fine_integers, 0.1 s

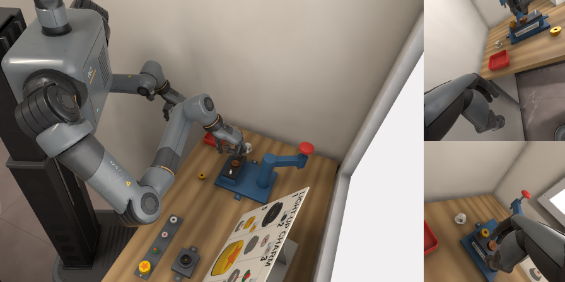R 509 11 106, 0 0 -100, 99 -12 0, 35, tips 17 21 123, 26 72 124, 6 72 124, -13 41 66. L 314 236 44, -10 -1 -99, -99 -5 10, 40, tips 17 -18 123, 26 -75 124, 6 -75 125, -13 -40 67. Base. Camera 385 -759 932, 6 70 -71, 100 -2 6
50933,1059,10617,-23506,-20790,-14,3511,1659,2082,12348,2585,7236,12445,560,7250,12449,-1314,4053,6619,31374,23642,4385,22193,-21082,-1062,4041,1658,-1824,12338,2613,-7529,12431,560,-7502,12471,-1310,-4018,6670,0,0,0

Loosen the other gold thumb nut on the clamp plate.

53524,2349,10622,-26883,-16320,-45,3514,1672,2051,12347,2633,7290,12444,560,7287,12446,-1331,4051,6631,31365,23650,4372,22187,-21079,-1053,4068,1667,-1814,12340,2591,-7499,12432,560,-7497,12475,-1322,-4043,6592,-7,-1,3
